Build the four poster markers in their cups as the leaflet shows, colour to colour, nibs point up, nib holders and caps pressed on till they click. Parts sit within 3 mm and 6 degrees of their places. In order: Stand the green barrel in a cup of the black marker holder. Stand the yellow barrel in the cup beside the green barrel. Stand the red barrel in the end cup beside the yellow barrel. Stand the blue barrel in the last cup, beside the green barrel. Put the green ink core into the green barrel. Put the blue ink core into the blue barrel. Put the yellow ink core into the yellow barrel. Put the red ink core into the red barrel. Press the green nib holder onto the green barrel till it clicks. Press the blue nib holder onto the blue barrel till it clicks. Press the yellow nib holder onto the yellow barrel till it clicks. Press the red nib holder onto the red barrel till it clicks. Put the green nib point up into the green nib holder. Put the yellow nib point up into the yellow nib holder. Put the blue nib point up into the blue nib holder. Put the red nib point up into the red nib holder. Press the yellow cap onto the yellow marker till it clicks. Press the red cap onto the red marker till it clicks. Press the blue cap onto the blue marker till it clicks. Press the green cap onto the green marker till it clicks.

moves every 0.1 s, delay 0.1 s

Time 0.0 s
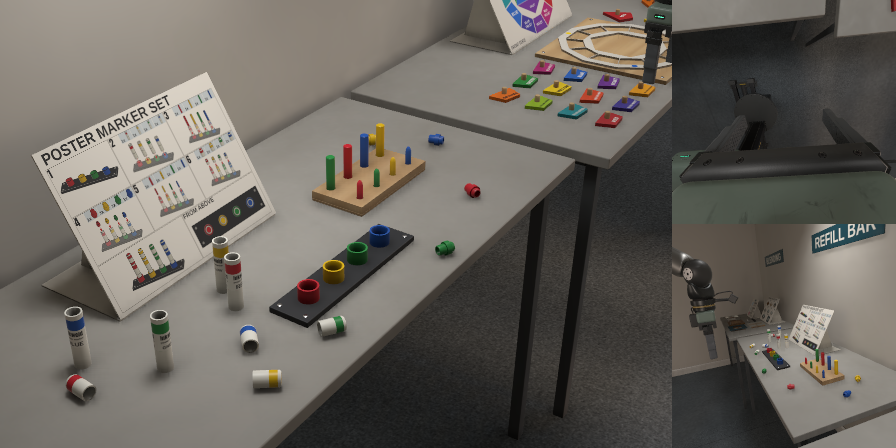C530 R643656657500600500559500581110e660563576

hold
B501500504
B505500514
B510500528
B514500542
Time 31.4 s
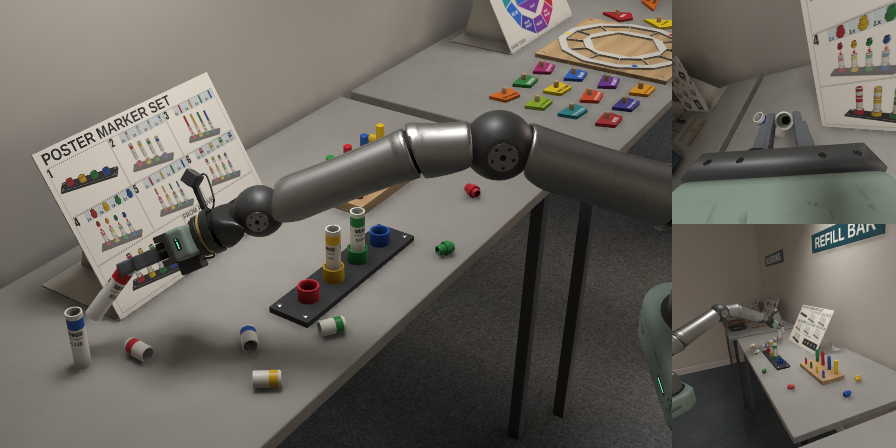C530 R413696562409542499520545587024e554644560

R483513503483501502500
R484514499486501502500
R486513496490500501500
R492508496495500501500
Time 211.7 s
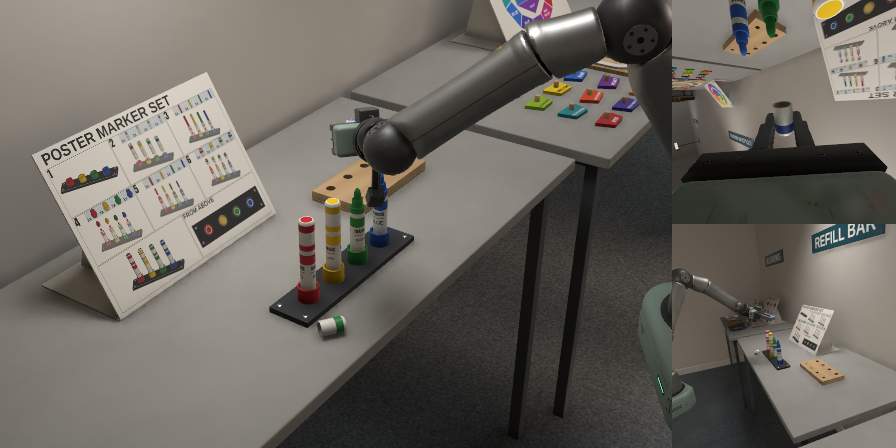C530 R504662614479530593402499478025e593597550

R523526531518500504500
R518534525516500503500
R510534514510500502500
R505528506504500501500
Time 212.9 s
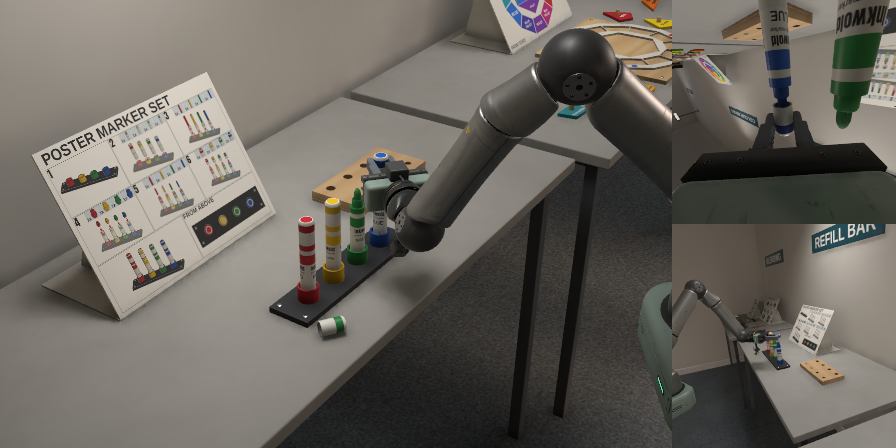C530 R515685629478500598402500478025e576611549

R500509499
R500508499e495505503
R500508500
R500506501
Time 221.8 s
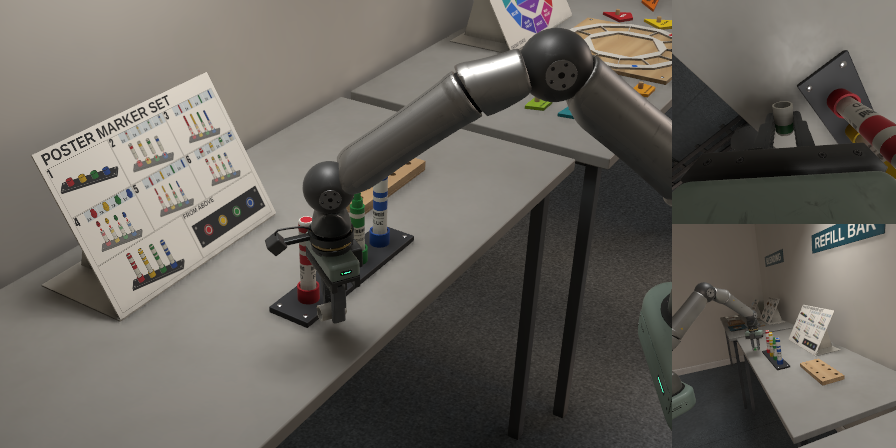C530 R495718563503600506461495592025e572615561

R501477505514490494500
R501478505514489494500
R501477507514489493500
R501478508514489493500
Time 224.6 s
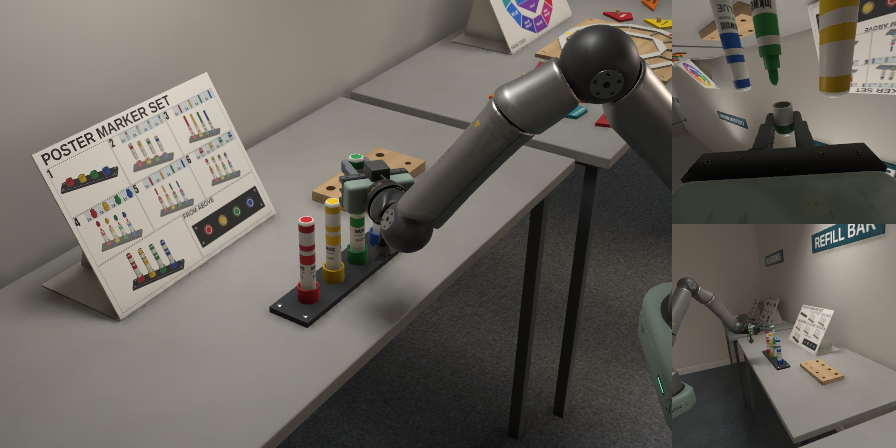C530 R504677612468502595405498468025e580608541

R501503503
R501501500500500500500
R500500500
R500501500
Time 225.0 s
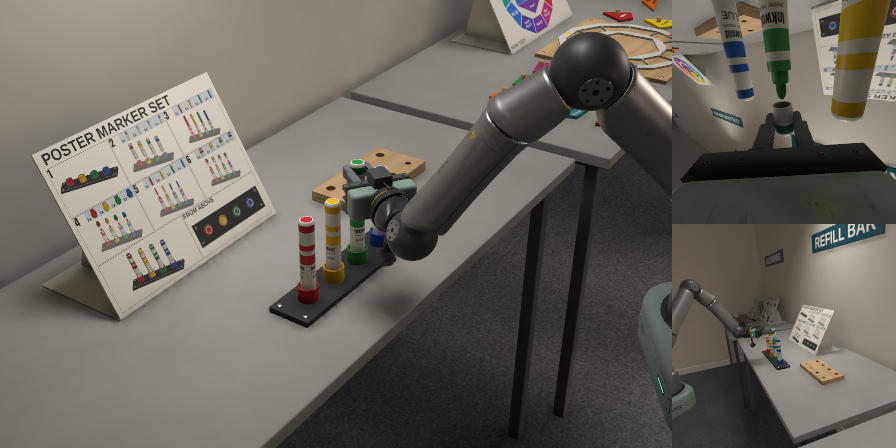C530 R505680614466500594406500466025e578610542

R500506500
R500511499
R500513499
R500514500
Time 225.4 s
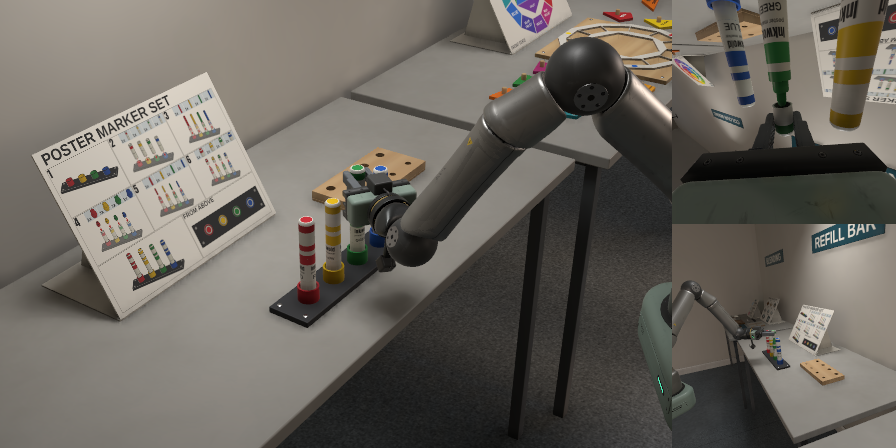C530 R505684614466500594406500466025e577611541

R500511500
R500508500
R500508500
R500509500
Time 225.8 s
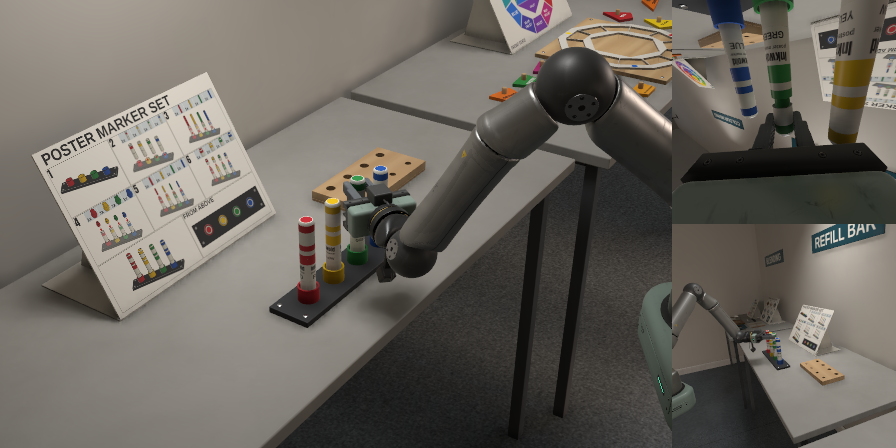C530 R505688614466500594406500466025e574614541

hold
R500502500
hold
hold
R500503500
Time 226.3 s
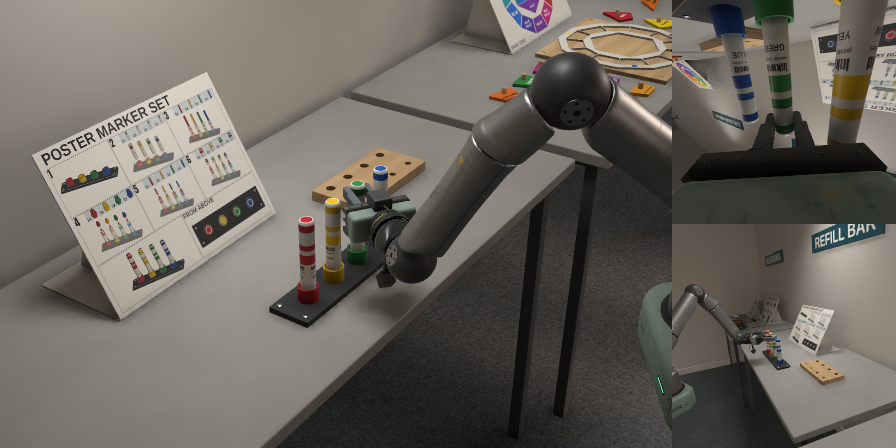C530 R505690614466500594406500466025e572616540

R500506500
R500508500
R500510500
hold
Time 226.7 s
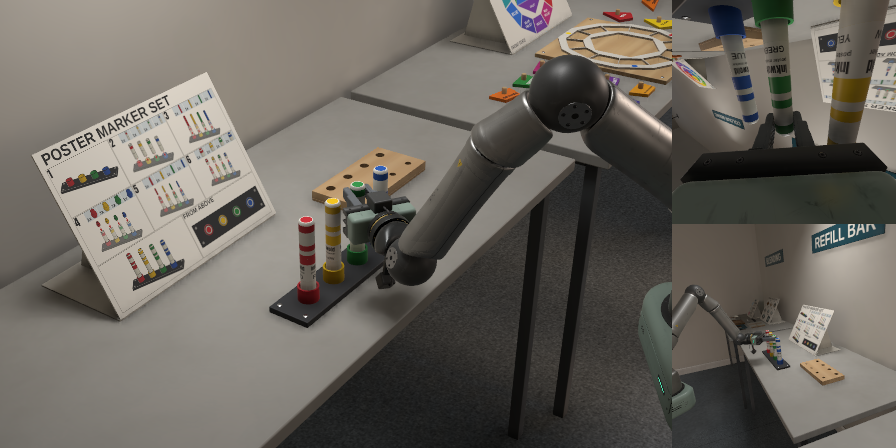C530 R505691614466498594406500466025e572617540

hold
R500505500
R500501500
R500498500
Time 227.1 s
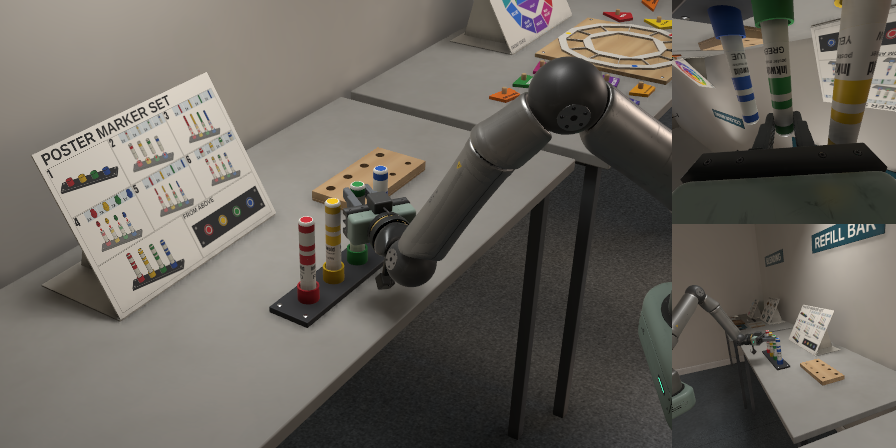C530 R505691614466498594406500466025e571617540

R500495499
hold
hold
hold
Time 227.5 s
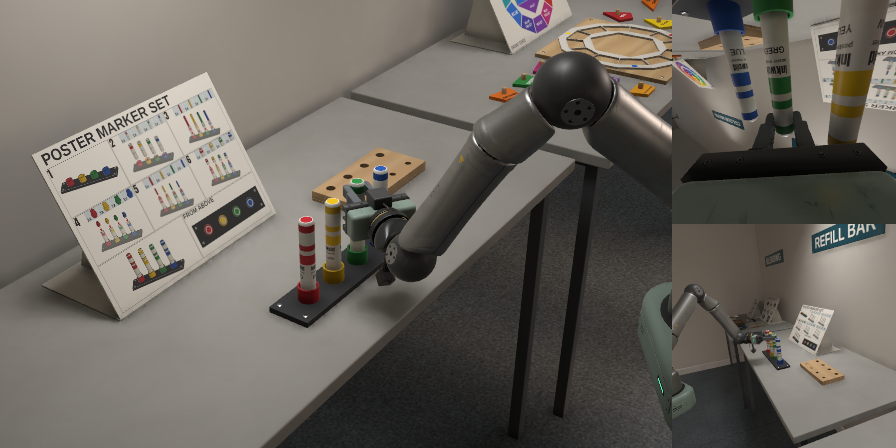C530 R504690614466499594406500466025e573616540

R500502500
R500504500
R500504499
R501502499500501500519
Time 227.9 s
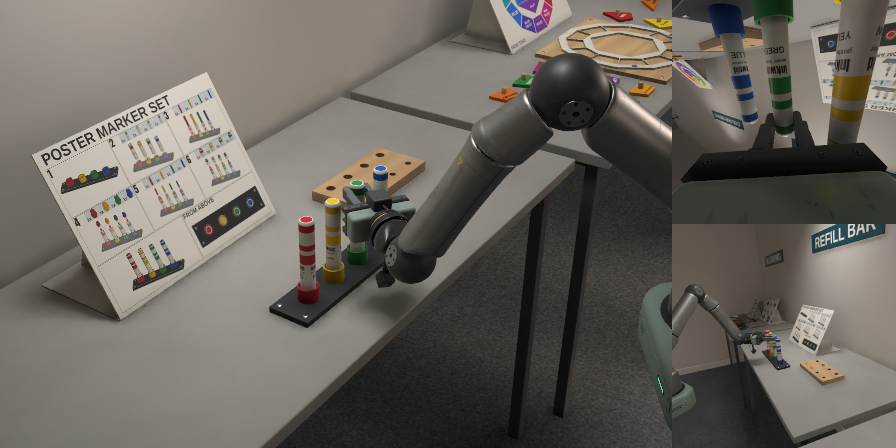C530 R504690614466499594406500466025e572616540

hold
R500500500
hold
hold
hold
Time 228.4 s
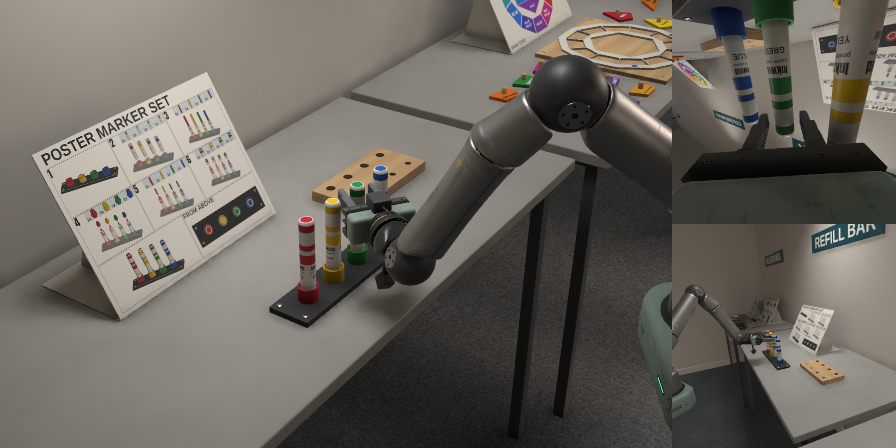C530 R505691614467499594406500467044e572617540

R500491500
R500480500
R501469497
R502464493500499500540
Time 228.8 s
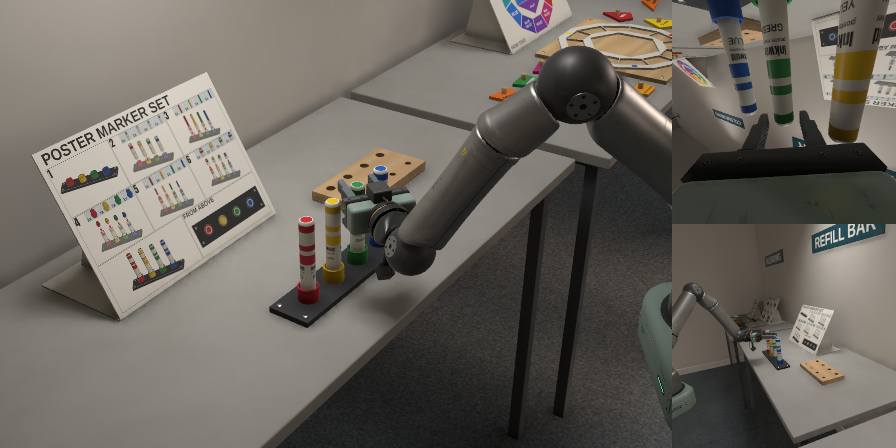C530 R505685614467500594406500467044e574614541

R506466484500499500540
R509472477500500500528
R508480479
R506487486
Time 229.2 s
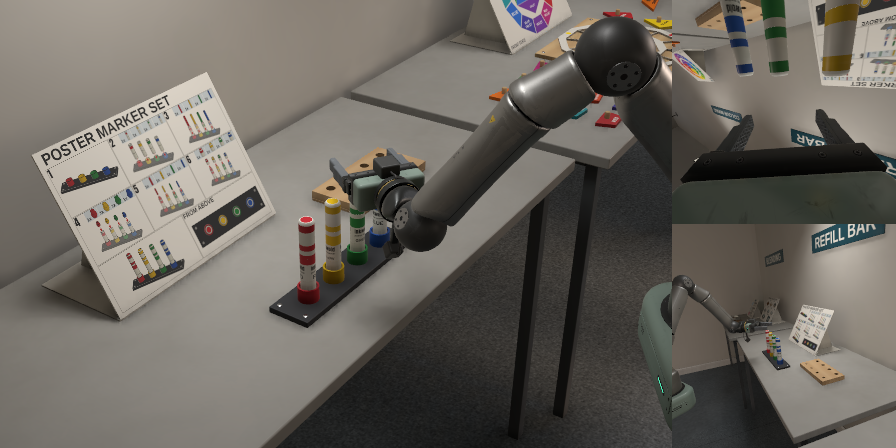C530 R507671606466500594406500466090e585604540

R503494493
R501498498
hold
hold
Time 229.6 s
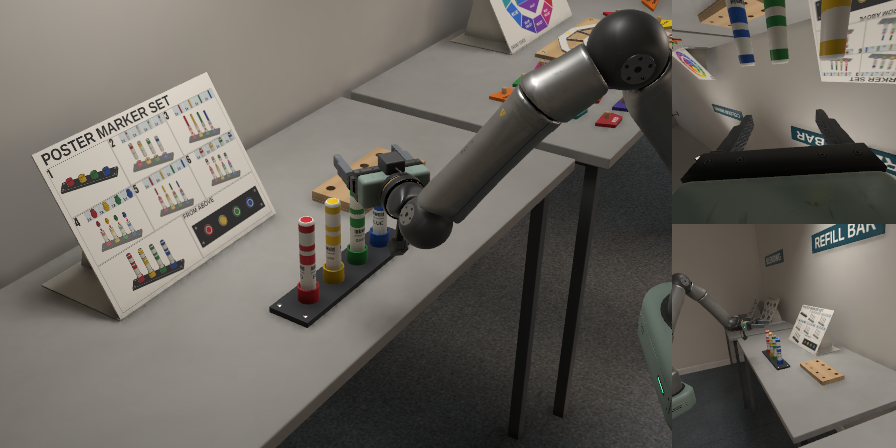C530 R508668603466500594406500466090e588602539

hold
hold
hold
hold
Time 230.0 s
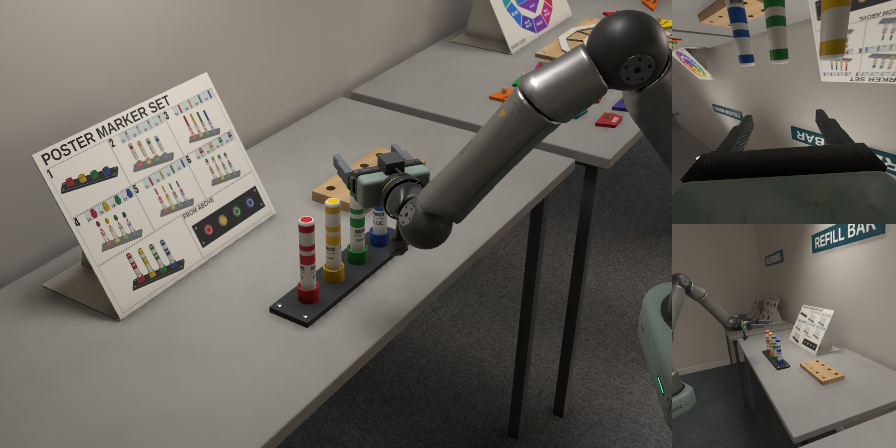C530 R508668603466500594406500466090e588602539

hold
hold
hold
hold
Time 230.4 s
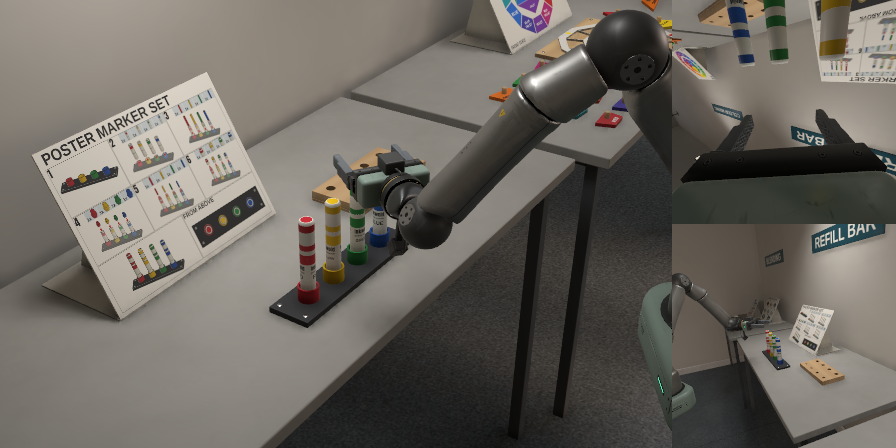C530 R508668603466500594406500466090e588602539

done
